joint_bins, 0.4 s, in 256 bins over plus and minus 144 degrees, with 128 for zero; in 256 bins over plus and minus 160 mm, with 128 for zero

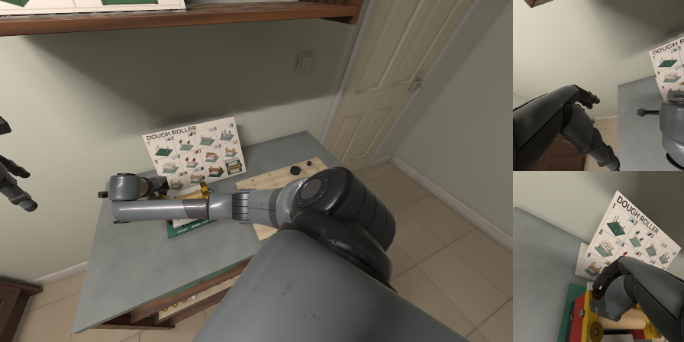R joints 37 15 -39 76 -2 -96 91, 647 -146 134, 0 2 -100, 62 -78 -1, 16, tips 15 30 123, 25 64 124, 6 62 123, -14 42 56. L joints 92 57 -67 92 -107 79 -124, 603 58 431, 0 0 -100, -100 0 0, 96, tips 17 13 122, 29 -106 123, 6 -107 125, -18 -107 121. Torso joints 756. Base. Head -53 47. Camera 97 -64 710, 41 -54 -73, -80 -61 0

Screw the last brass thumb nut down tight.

139 117 136 104 128 118 152 3 128 128 128 128 128 128 128 128 128 128 128 128 128 128 128 128 128 128 128 255 128 128 128 128 128 128 128 128 128 128 128 128 128 128 128 128 128 128
